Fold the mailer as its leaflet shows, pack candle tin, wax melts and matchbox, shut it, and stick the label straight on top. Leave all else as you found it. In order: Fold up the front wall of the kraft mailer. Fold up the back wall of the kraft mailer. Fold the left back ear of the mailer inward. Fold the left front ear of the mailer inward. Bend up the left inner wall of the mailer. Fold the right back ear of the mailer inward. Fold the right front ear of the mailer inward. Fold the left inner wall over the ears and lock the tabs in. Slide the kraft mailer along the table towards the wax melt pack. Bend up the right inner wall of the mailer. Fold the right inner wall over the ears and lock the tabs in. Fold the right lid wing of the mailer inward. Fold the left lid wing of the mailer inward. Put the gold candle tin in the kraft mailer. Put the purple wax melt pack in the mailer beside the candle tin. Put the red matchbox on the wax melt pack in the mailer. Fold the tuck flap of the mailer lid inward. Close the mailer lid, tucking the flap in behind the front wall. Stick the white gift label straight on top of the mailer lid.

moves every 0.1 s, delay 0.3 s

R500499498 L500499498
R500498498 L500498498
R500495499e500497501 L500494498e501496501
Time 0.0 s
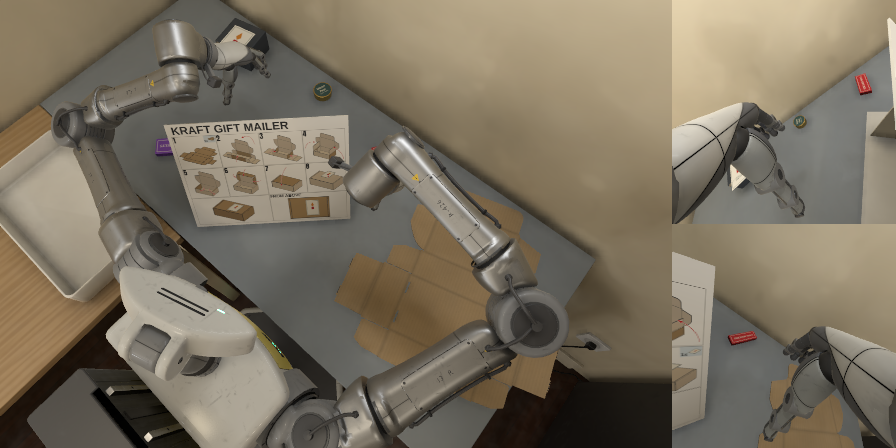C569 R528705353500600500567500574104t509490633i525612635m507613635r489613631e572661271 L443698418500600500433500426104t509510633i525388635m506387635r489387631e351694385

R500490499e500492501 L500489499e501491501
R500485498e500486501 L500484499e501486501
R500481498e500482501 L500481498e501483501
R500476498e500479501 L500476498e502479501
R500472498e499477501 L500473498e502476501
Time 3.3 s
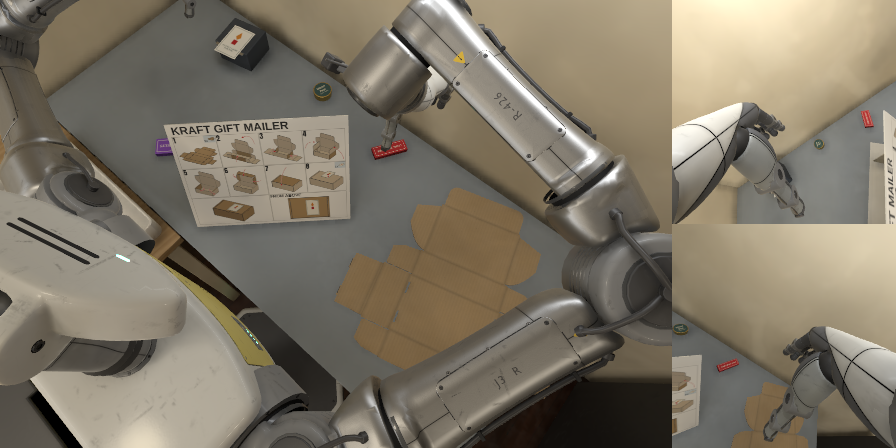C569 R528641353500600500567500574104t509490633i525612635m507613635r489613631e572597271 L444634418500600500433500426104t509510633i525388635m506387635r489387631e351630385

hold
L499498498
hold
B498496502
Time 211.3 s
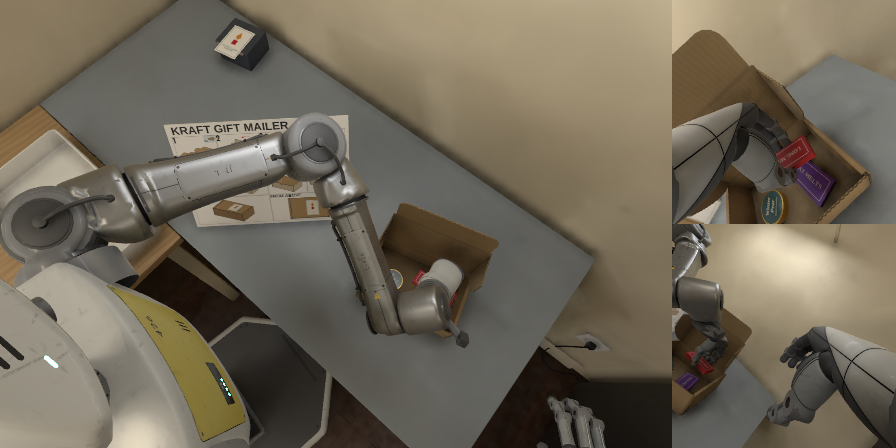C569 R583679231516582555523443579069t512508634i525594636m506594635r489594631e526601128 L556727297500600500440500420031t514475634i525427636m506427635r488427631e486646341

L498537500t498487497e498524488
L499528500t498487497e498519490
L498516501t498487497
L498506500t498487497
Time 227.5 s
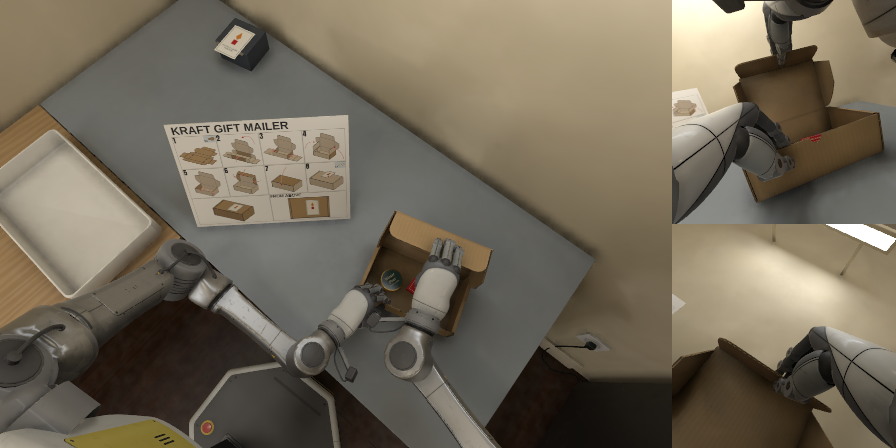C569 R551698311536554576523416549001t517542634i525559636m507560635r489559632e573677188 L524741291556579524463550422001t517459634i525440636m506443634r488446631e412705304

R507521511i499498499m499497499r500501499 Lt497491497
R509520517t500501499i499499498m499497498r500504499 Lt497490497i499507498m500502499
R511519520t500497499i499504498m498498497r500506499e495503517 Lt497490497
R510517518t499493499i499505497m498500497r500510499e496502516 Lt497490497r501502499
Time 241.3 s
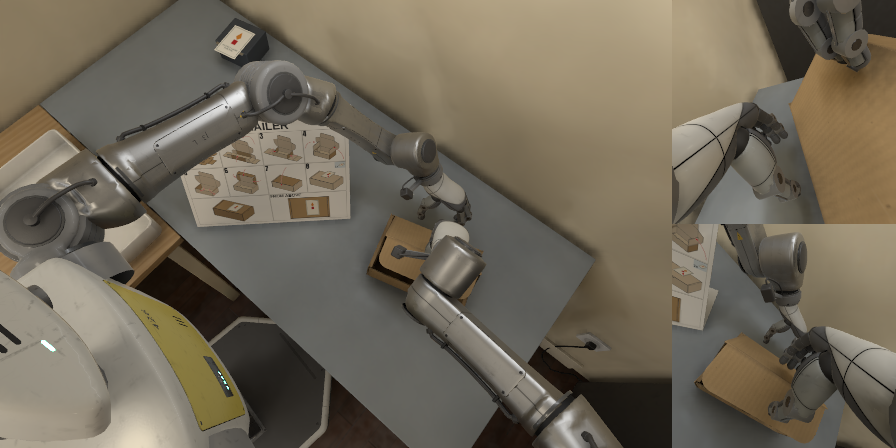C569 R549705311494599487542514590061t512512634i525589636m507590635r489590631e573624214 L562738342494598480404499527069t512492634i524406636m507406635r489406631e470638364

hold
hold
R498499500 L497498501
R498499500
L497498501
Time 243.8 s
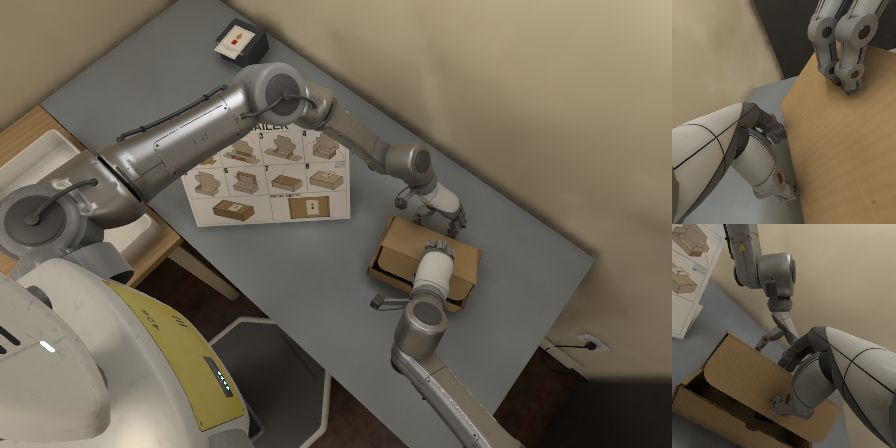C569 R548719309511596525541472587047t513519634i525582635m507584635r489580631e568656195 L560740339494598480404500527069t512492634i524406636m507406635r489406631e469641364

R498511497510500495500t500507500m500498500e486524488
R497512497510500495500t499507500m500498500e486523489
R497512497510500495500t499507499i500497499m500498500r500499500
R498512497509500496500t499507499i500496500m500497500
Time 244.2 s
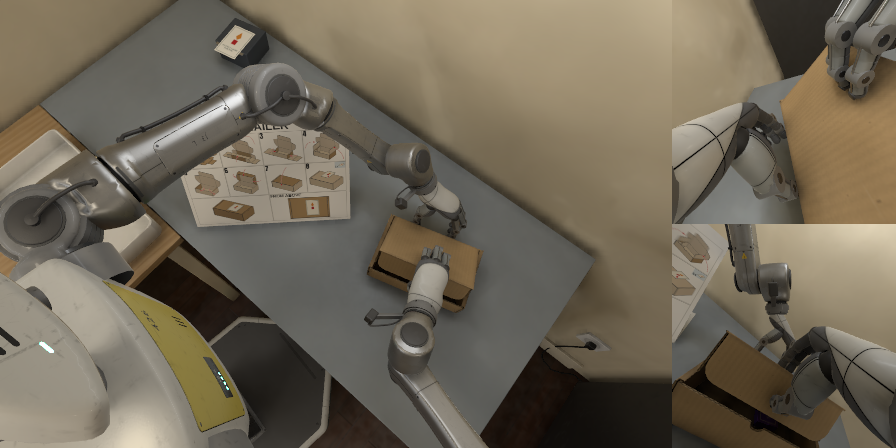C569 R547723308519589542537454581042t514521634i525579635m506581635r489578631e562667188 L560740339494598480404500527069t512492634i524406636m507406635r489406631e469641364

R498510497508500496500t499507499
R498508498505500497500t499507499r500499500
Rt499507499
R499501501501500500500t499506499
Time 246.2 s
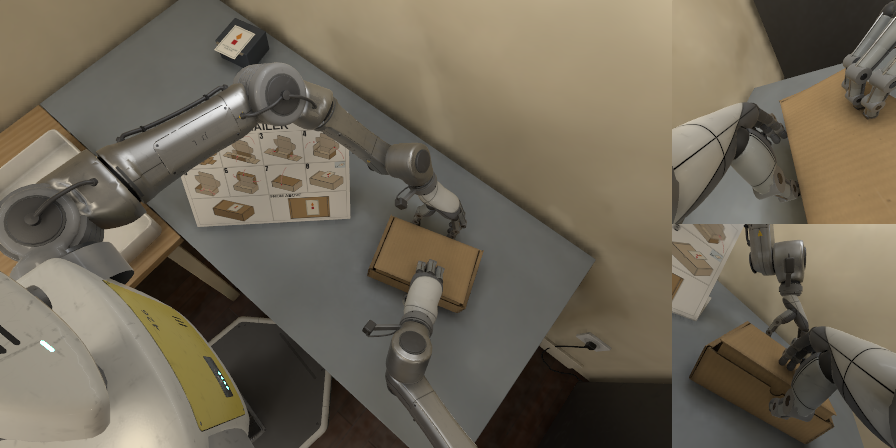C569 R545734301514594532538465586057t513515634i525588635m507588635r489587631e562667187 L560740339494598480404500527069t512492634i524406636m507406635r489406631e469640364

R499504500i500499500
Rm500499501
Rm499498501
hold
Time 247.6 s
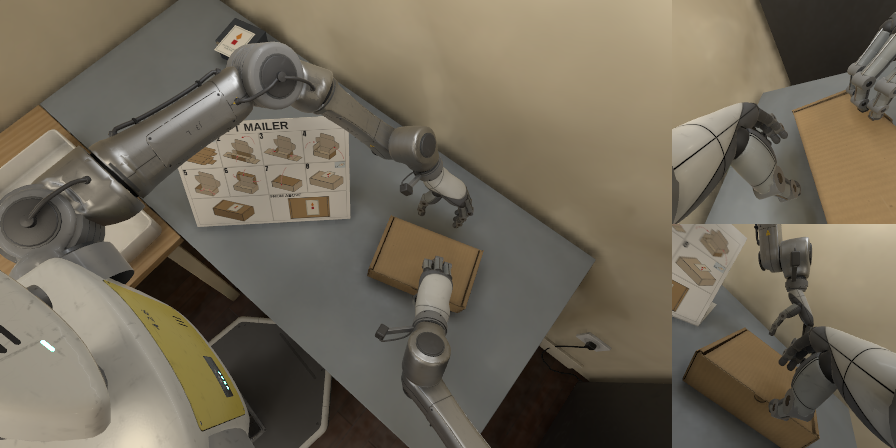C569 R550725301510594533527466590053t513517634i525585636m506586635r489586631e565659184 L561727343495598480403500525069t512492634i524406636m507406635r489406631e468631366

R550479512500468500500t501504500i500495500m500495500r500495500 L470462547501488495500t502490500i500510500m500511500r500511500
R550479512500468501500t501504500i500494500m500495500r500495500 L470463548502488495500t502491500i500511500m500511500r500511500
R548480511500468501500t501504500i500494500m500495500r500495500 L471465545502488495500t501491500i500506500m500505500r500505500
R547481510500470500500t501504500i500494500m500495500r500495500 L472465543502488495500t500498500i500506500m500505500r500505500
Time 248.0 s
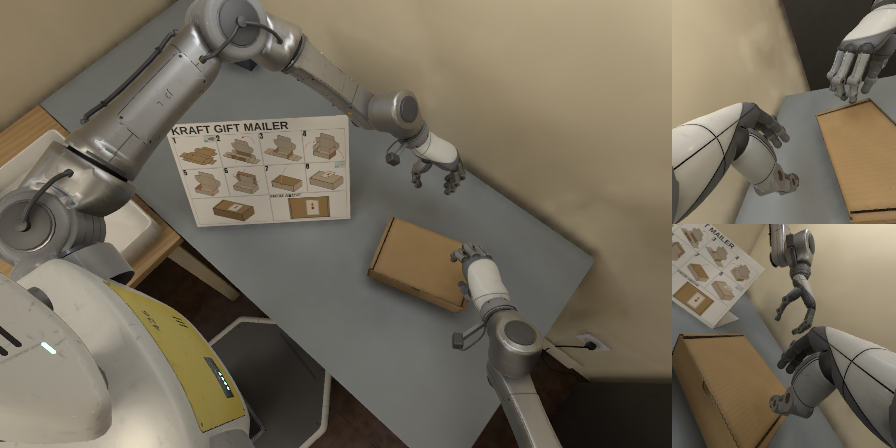C569 R569717305495594534486466593042t514521634i525578636m506580635r489580631e568645185 L553709357504598482401506512047t513481634i525417636m507418635r489417631e456615376

R538484509499475499500t501504500i500494500m500495500r500495500 L472466543502488495500t500498500i500504500
R519490505499486499500t501504500i500494500m500495500r500495500 L471465544502488495500m500501500
R504496502t501504500i500494500m500495500r500495500 L470464545502488495500t501492498i499505498m500502499
Rt501504500i500494500m500495500r500495500 L470462545502488494500t500499500i500501500m500501500
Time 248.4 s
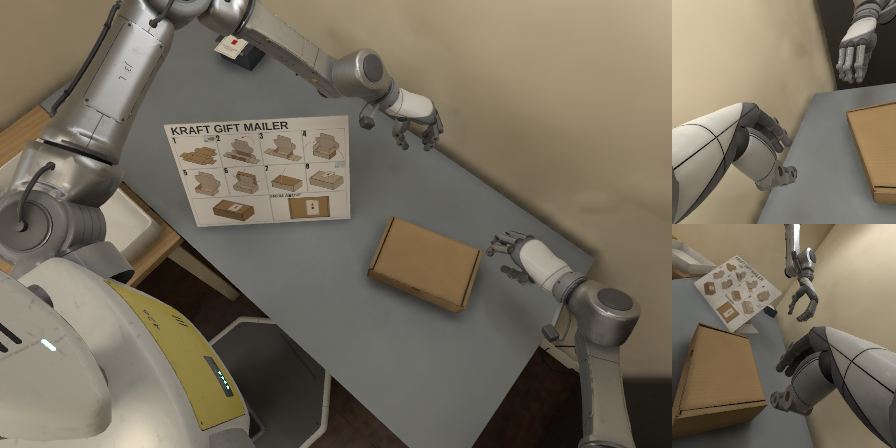C569 R589710310481594529448465578030t515526634i525571636m506574635r489573631e572642205 L542695376514598487401513494030t515473634i525426636m507427635r489426632e437605385

Rt501504500i500494500m500495500r500495500 L470462545502487494500t500498500i500501500m500501500
Rt501504500i500494500m500495500r500495500 L471464545502487495500t500495499i500503499m500502499
R499500500t501504500i500493500m500495500r500495500 L476470539502489496500t500501501i500499500m500499500
Rt501504500i500494499m500495500r500495500 L486483522
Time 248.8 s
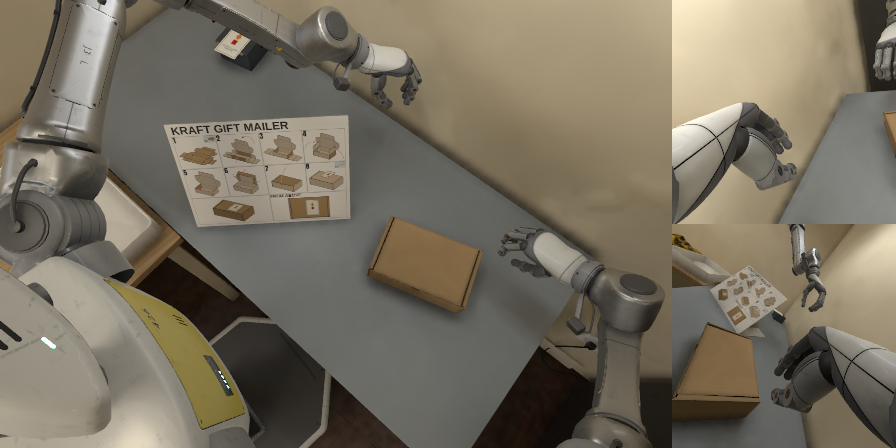C569 R592708311479594527441466573018t515531634i525563636m506567635r489567631e571643215 L531680395524597493405522478024t515469633i525430635m507429635r489428631e418597388

Rt501504500m500495500r500495500 Lm500499501
Rt501504500m500495499r500495500 L500499499500500500500t500501500
Rt501504500m500495500r500495500
Rt501504500m500496500
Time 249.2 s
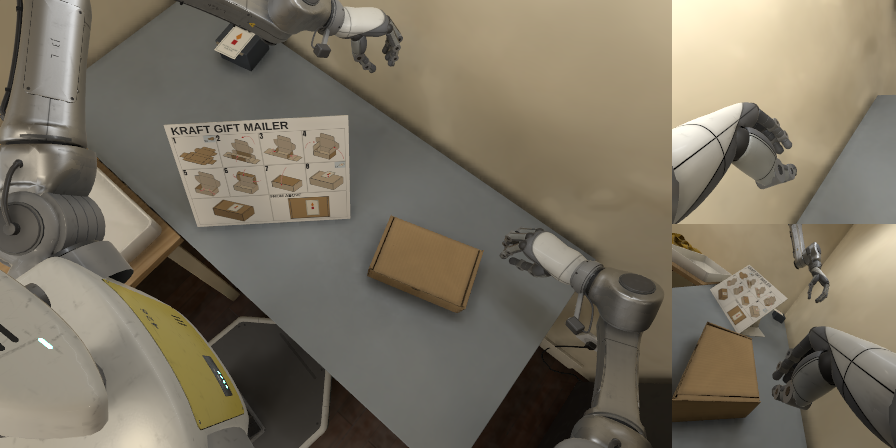C569 R591708311479594527442466574006t516536634i525555635m506561636r489561632e571643216 L523670409529596498410527467025t515470634i525429635m507428635r489428631e406593388

Rt501504500
Rt501504501
Rt501504500
R499499498t500501500 L500499498
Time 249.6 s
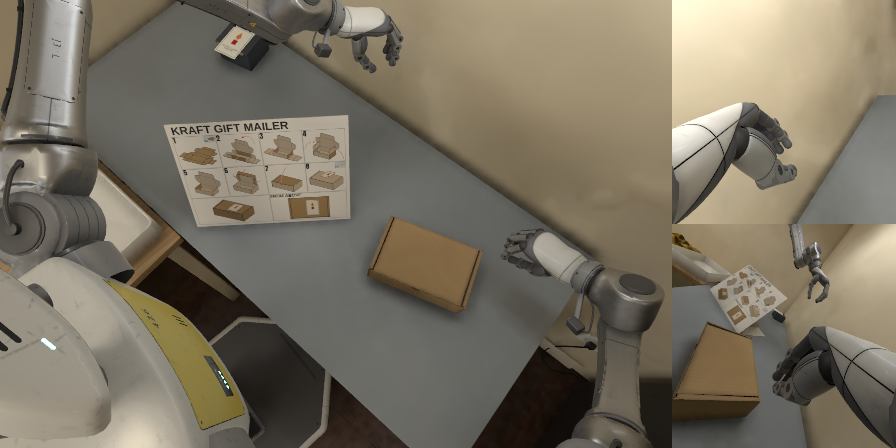C569 R592708311479594527442466574000t517540634i525555635m506555635r489555632e571643215 L523670409529596498410527467025t515470634i525429635m507429635r489428631e406593388

Rt501508497i499495499m500498499
Rt501515494i498491497m500496498 L500499498
Rt502518493i497489496m500495498
Rt501508497i498495498m500498499
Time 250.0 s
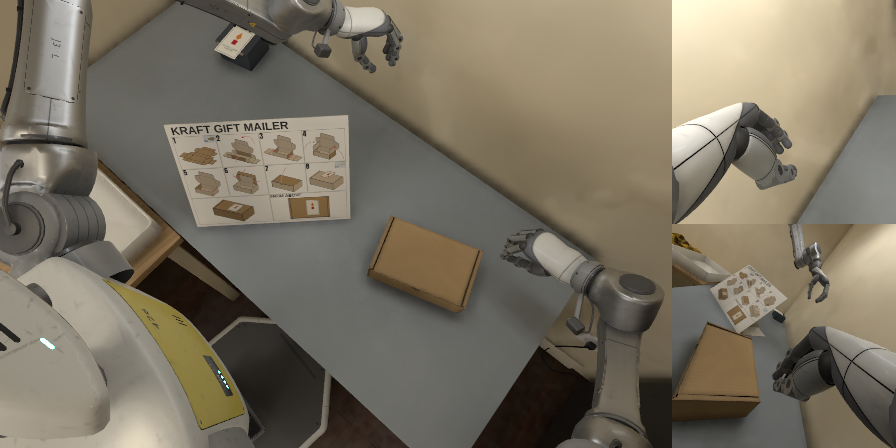C569 R592708311479594527442466574000t517543635i525555635m506555635r489555632e571643215 L523670408529596498410527467025t515470634i525429635m507429635r489428631e406593388

Rt500502499i499498499m500501500
Rt500501499i500498499m500501500 L499500499
Ri500498499 L498502500499500500500
Rm500499500 L496506501498500500500
L494510503496501500500
L492514506495501499500
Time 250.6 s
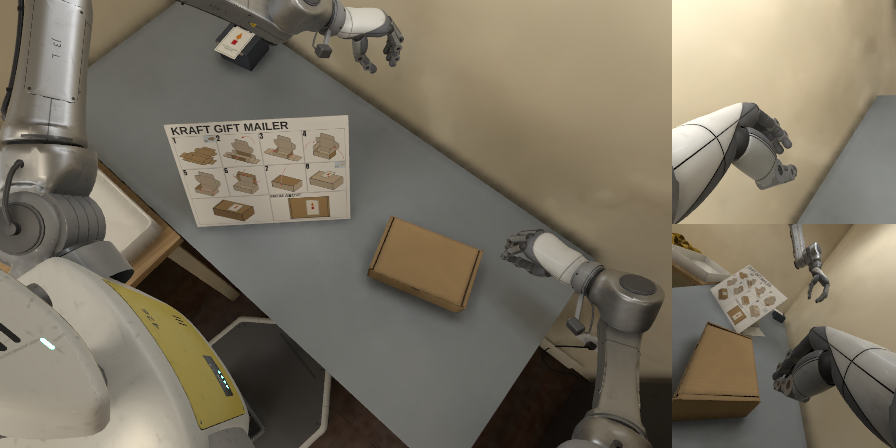C569 R592708311479594527442466574000t518544634i525555635m506554635r489555632e571643215 L523670408529596498410527467025t515470634i525429635m507429635r489428631e406593388

L489517508494501498500
L487520511493501497500
L483522514493501496500e487531507
L479525517493500495500e484532506
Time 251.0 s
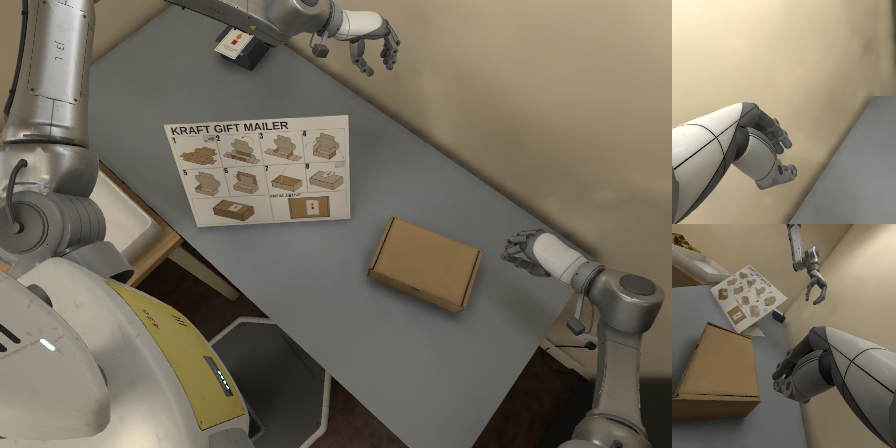C569 R592708311479594527442466574000t518544634i525555635m506554635r489555632e571643215 L522673409529595494409526466025t515470634i525429635m507429635r489428631e404597389

L474526520493499493500e480535505
L470526525494497491500e476535503
L464527529496495489500e473535501
L459528533498493489500e472534499
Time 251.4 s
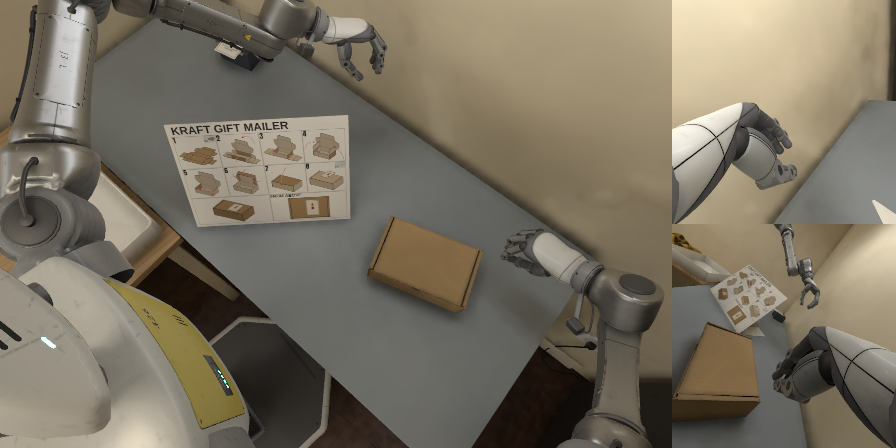C569 R592708311479594527442466574000t518544634i525555635m506554635r489555632e571643215 L515683415534592483410527465025t515470634i525429635m507429635r489428631e398609392

Rt500503500 L452527537501490489500e469532497
L446527540504488489500e468530494
Ri499497499 L439526542506485491500e467524492
R499499498t500503499 L433526542508482493500
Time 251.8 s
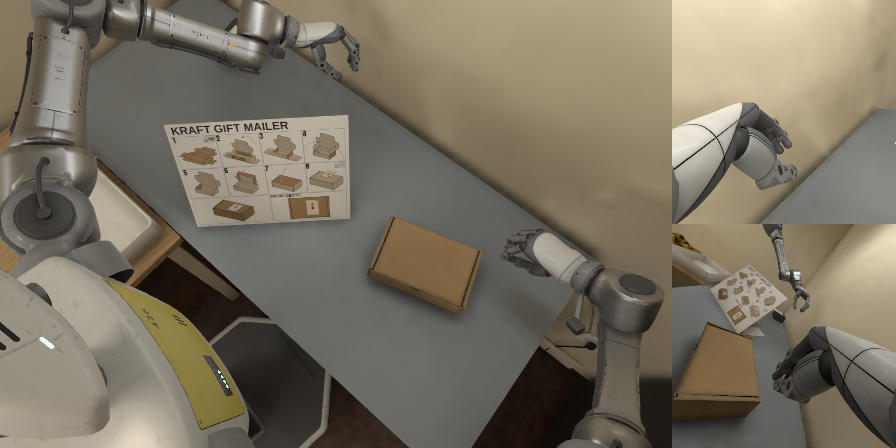C569 R592708311479594527442466574000t518544634i525555635m506554635r489555632e571643215 L502694427548585479417536458025t515470634i525429635m507429635r489428631e385623392

Rt500503499i499497499 L430524540510480496500e467518489
Rt500503499 L426523538511479500500e467513487
Rt500503499 L425520533510480503500e471509488
Rt500503499 L425518529510480505500e474504488
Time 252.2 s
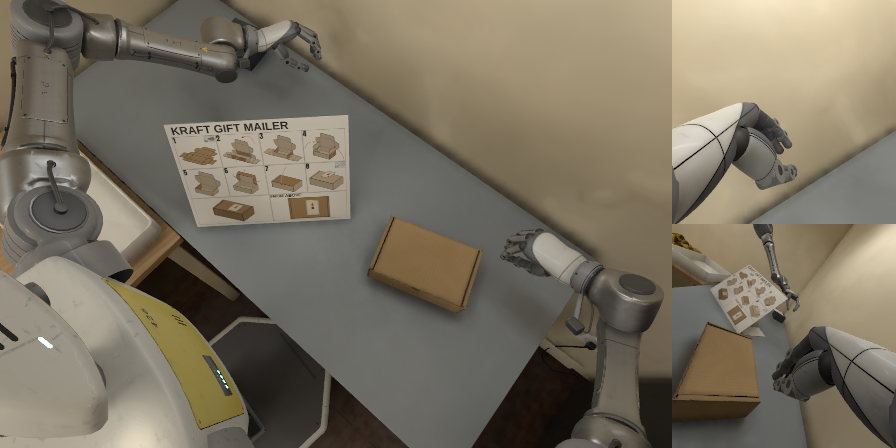C569 R591708311479594527442466574000t518544634i525555635m506554635r489555632e571643215 L478705445562579496433550445025t515470634i525429635m507429635r489428631e370632389

Rt500503499 L428516524509481507500e476503488
Rt500503499 L433513519508482509500e479500489
Rt500503499 L439511514507484509500e482499490
Rt500503499 L447508510505486509500e486498492
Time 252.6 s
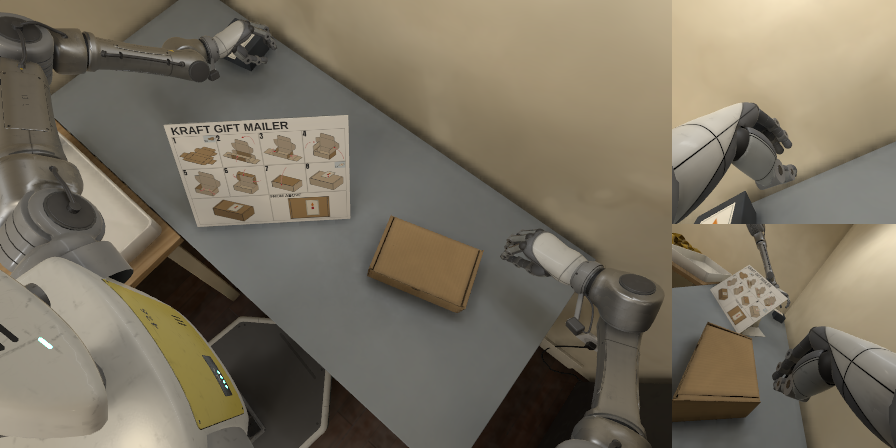C569 R591708311479594527442466574000t518544634i525555635m506554635r489555632e571643215 L451713459559578522447557437025t515470634i525429635m507429635r489428631e357635383

Rt500503499 L456506506504489509500e491498495
Rt500503499 L465503504503492508500e493499496
Rt500503499 L475502502502494505500e494499496
Rt500503499 L486501500501496503500e497500498
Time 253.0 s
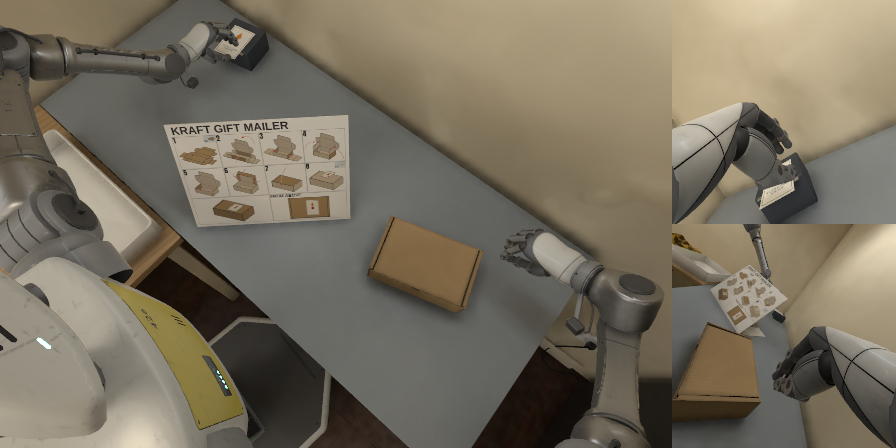C569 R591708311479594527442466574000t518544634i525555635m506554635r489555632e571643215 L420719468540580544458559431025t515470634i525429635m507429635r489428631e348635378

Rt500503499 L494500499
Rt500503499
Rt500503499
Rt500503499
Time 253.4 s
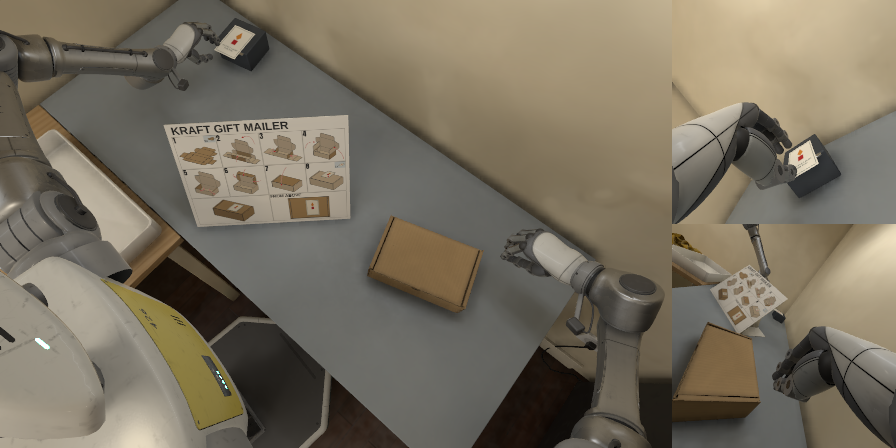C569 R591708311479594527442466574000t518544634i525555635m506554635r489555632e571643215 L409721470529582550460558429025t515470634i525429635m507429635r489428631e345633376

Rt500503499
Rt500503499
Rt500503499 L500498498
Rt500503499 L501498498
Rt500503499
Rt500503499
Rt500503499
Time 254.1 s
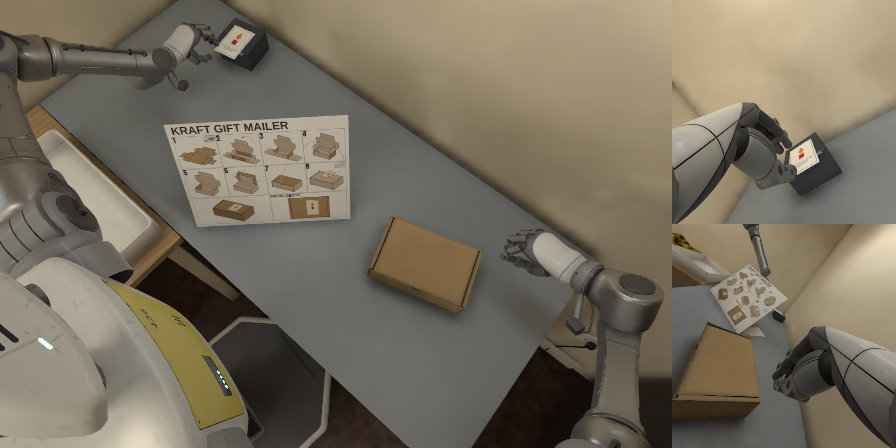C569 R591708311479594527442466574000t518544634i525555635m506554635r489555632e571643215 L408721470528582550460557429025t515470634i525429635m507429635r489428631e345633376

Rt500503499
Rt500503499 L500504500503500499500
Rt500503499 L501515503509500495500
Rt500503499 L502526506514501492500
Rt500503499 L503530507516501490500
Rt500503499 L504528508515500491500
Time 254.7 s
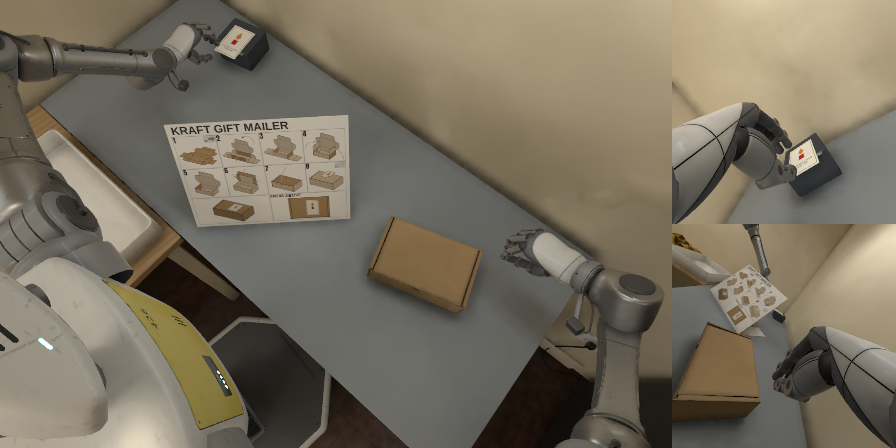C569 R591708311479594527442466574000t518544634i525555635m506554635r489555632e571643215 L409721470528582550460558429025t515470634i525429635m507429635r489428631e345635376

Rt500503499 L505524508513500492500
Rt500503499 L507517509510500494500
Rt500503499 L508509509506500497500
Rt500503499 L508502511
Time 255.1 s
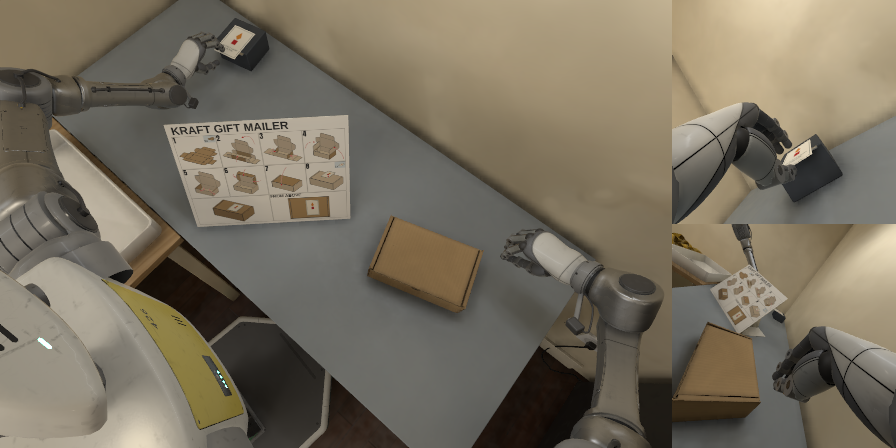C569 R591708311479594527442466574000t518544634i525555635m506554635r489555632e571643215 L410731473537568563466573441025t515470634i525429635m507429635r489428631e348658373

Rt500503499 L507500511
Rt500503499 L506499508t500497500i500503500m500504500r500504500
Rt500503499 L503499503t501495500i500505500m500505500r500505500
Rt500503499 Li500505500m500505500r500505500
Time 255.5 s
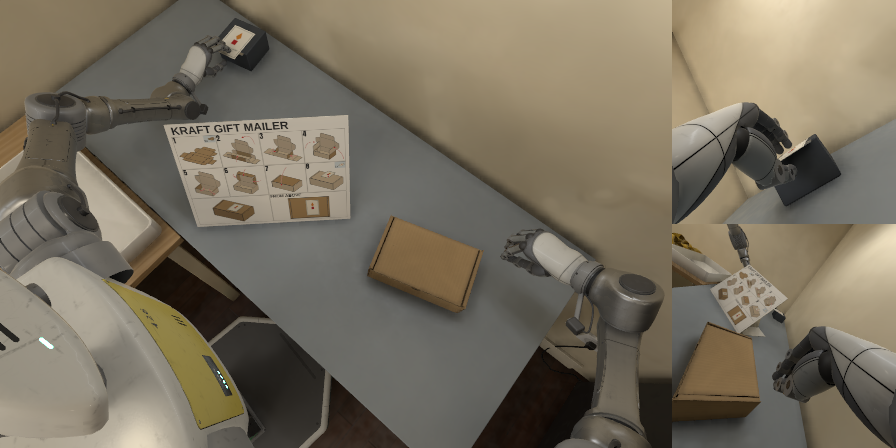C569 R591708311479594527442466574000t518544634i525555635m506554635r489555632e571643215 L413737479541558570471581450025t515470634i525429635m507429635r489428631e356671372

Rt500503499 Lt501496500i500505500m500506500r500506500
Rt500503499 Lt501496500i500505500m500506500r500505500
Rt500503499 Li500505500m500506500r500506500
Rt500503499 L500498499t501496500i500505500m500501499r500506500
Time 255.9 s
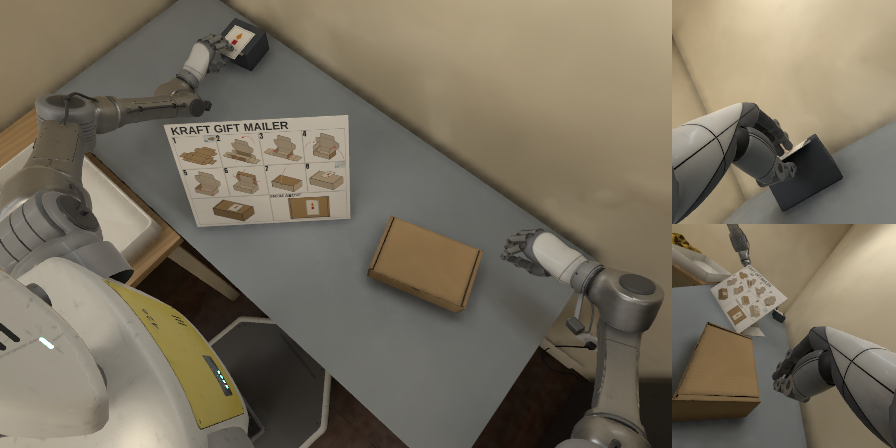C569 R591708311479594527442466574000t518544634i525555635m506554635r489555632e571643215 L415737482541558571471582450017t516466634i525433635m507433636r489432631e359672373

Rt500503499 Lt501496500i500506500r500506500
Rt500503499 Li500501499m500500499r500505500
Rt500503499 Lt501496500i500500499
Rt500503499 Lt501495500r500501499
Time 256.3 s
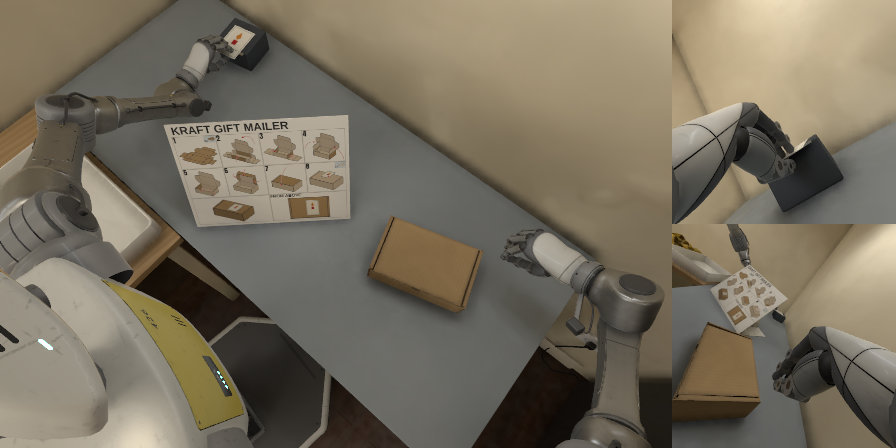C569 R591708311479594527442466574000t518544634i525555635m506554635r489555632e571643215 L415737481541558571471582450009t516463634i525438636m507438636r489438632e359672373

Rt500503499
Rt500503499 Lt500496499i499502500r500502499
Rt500503499 Lt501493497i499505498m500502499r500503499
Rt500503499 Lt501493497
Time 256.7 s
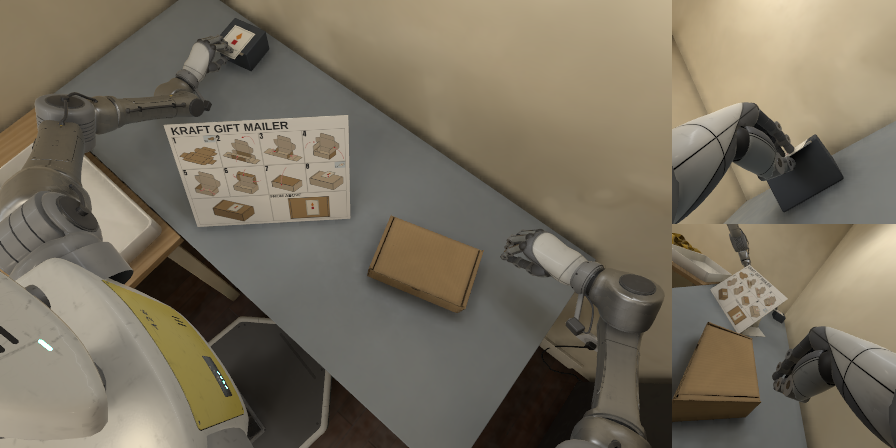C569 R591708311479594527442466574000t518544634i525555635m506554635r489555632e571643215 L415737481541558571471582450005t517460635i525439635m507438635r489442632e358672373

Rt500503499 Lt501492497i499505498m500503499
Rt500503499 Lt500493498
Rt500503499 Lt500493498
Rt500503499 Lt500493498
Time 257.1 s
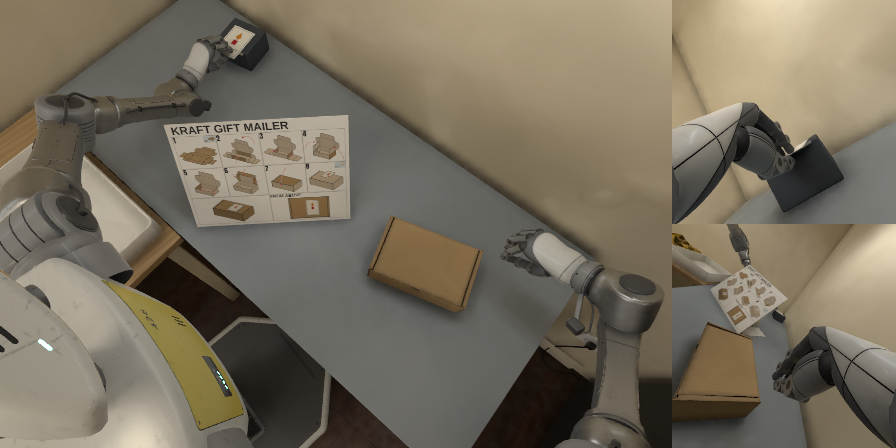C569 R591708311479594527442466574000t518544634i525555635m506554635r489555632e571643215 L415737482541558571471582450003t517458634i525439635m507438635r489442632e358672373

Rt500503499 L500498499500500500500t500491497i499505498m500503499
Rt500503499 L500495499t500490497i499506498r500503499
Rt500503499 L501491500t500490497i499507498m499504499
Rt500503499 L502489501t500490497r500504498
Rt500503499 L502488502t500490497i499507498
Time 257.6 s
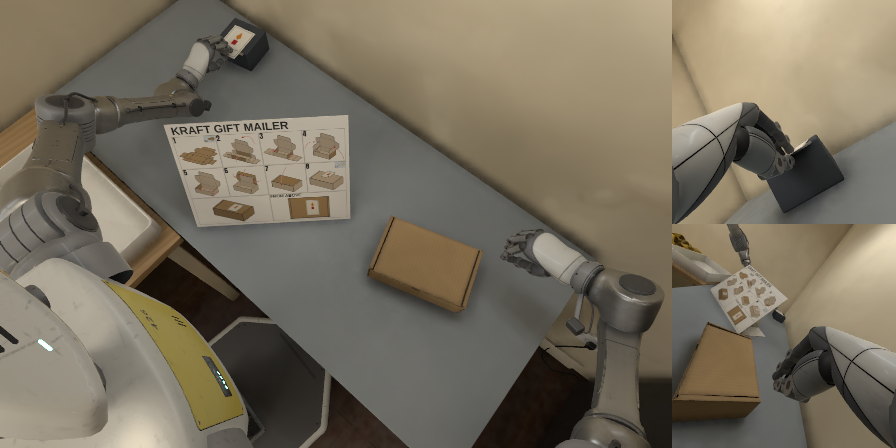C569 R591708311479594527442466574000t518544634i525555635m506554635r489555632e571643215 L415737482541558571471582450002t517457634i524440635m507438635r489442632e358672373

Rt500503499 L502489502t500489496
Rt500503499 L502490501t500488495i499507497m500503498
Lt499487495i499508497
L500497499t499487495i499509497
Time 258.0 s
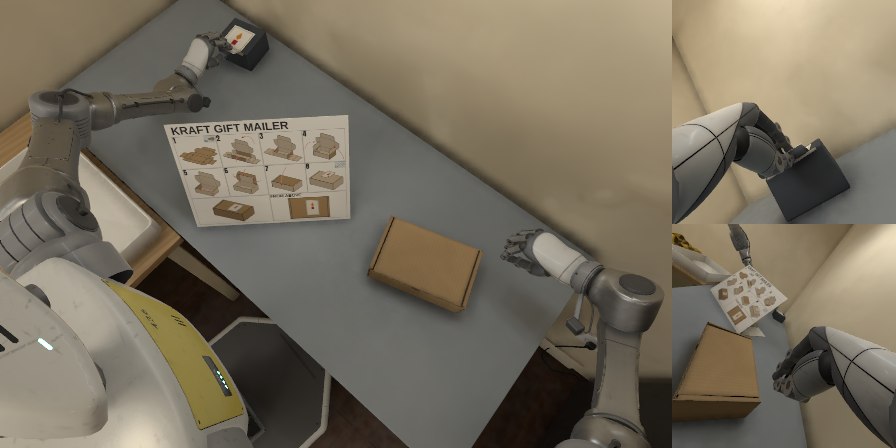C569 R591708311479594527442466574000t518544634i525555635m506554635r489555632e571643215 L415733482541558571471582450000t518455634i524442635m506441634r489442632e357670374

Lt499486494i498510496m500504498
Lt499485494
L501494501t499484493i498511495m500505498
L504485505t499483493e504492505
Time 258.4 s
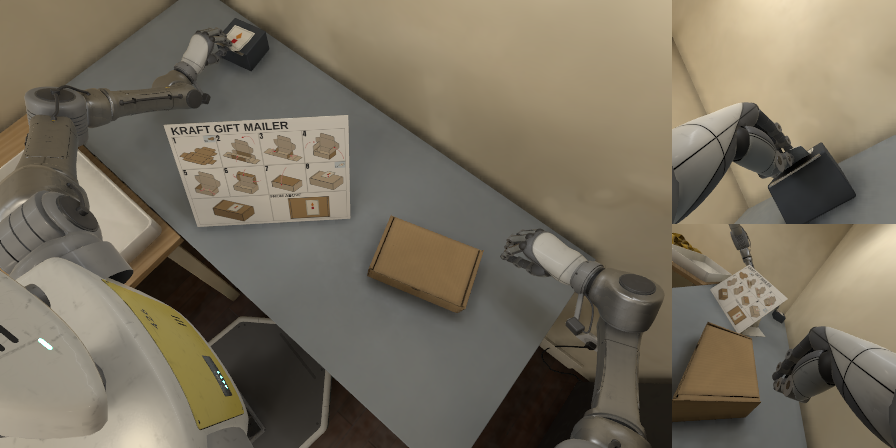C569 R591708311479594527442466574000t518544634i525555635m506554635r489555632e571643215 L416731483541558571471582450000t518453633i525442635m506441634r489444631e356668374

L506476508t499482492i498512495e503487507
L507473510t499481492m500506498e503486507
L507473511t499482493e504487508
L506473510t498486495i498510496m500504498
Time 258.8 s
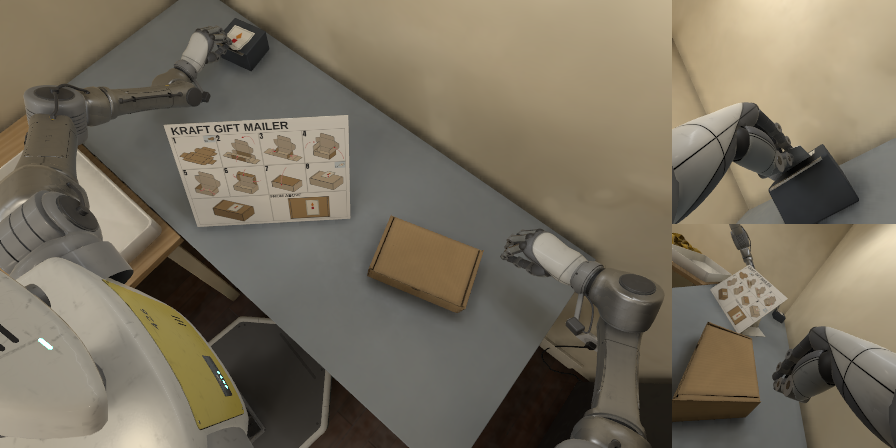C569 R591708311479594527442466574000t518544634i525555635m506554635r489555632e571643215 L416729484541558571471582450000t518453633i525442635m506441634r489445630e356667375

L505472508t498487495
L505470505t497487494
L503467499501501500500t497487494i498511495
L502465486500502499500t497487494
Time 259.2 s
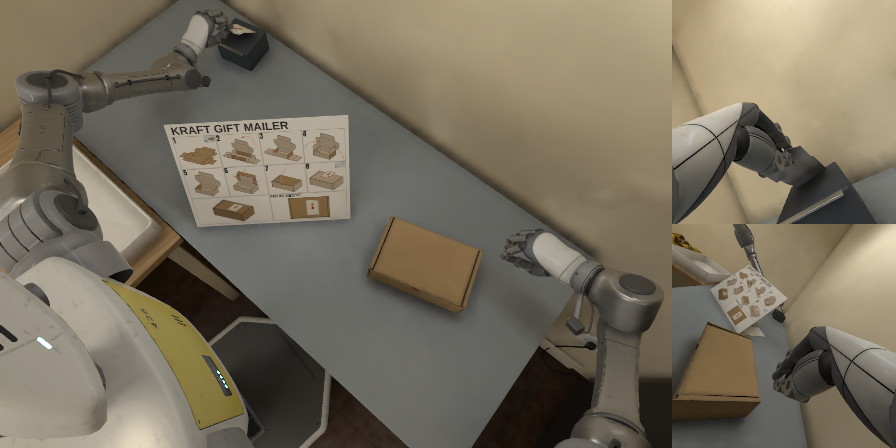C569 R591708311479594527442466574000t518544634i525555635m506554635r489555632e571643215 L419719489541558571471582450000t518453633i525442635m507441635r489446630e357660377

L501470481500502499500t497485494i498511495
L501482487t497485494
Lt497482493i498512495m499505498
L501499499500501500500t497484493
